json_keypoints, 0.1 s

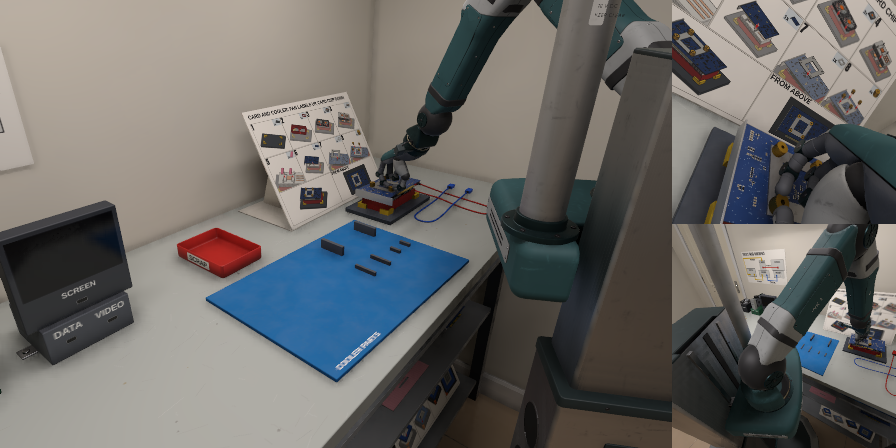R 494 371 67, 1 0 -100, 78 63 1, 0, tips 14 35 106, 22 57 108, 7 43 71. Base. Camera -591 344 478, 89 14 -43, 16 -99 2
{"arm": {"points": [493.1, 370.3, 187.0, 486.1, 364.5, 66.9, 501.8, 377.2, 67.1], "thumb": [13.7, 34.9, 106.3], "index": [22.4, 56.9, 107.9], "middle": [6.6, 43.4, 70.6]}, "base": [0.0, 0.0, 0.000]}

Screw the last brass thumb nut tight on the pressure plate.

{"arm": {"points": [493.5, 370.2, 186.4, 486.4, 364.6, 66.3, 502.0, 377.2, 66.5], "thumb": [19.6, 39.9, 103.3], "index": [19.3, 52.1, 105.0], "middle": [6.6, 43.4, 70.4]}}
